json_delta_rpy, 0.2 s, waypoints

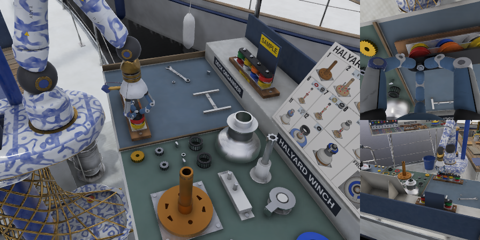R 334 -74 934, 0 -1 -100, 71 70 0, 19, tips 0 -18 132, 15 9 132, -15 9 132. Base. Camera 178 -838 1577, 29 69 -66, 92 -38 1

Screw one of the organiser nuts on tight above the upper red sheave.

{"arm": {"position": {"x": 0.0, "y": 0.1, "z": 0.9}, "rotation": {"roll": 0.0, "pitch": 0.0, "yaw": 28.5}, "thumb": {"thumb_x": 0.0, "thumb_y": 0.1, "thumb_z": 0.0}, "index": {"index_x": 0.3, "index_y": 0.1, "index_z": 0.2}, "middle": {"middle_x": 0.6, "middle_y": -0.4, "middle_z": 0.0}}, "base": {"forward": 0.1, "left": 0.0, "turn_left": 0.0}}
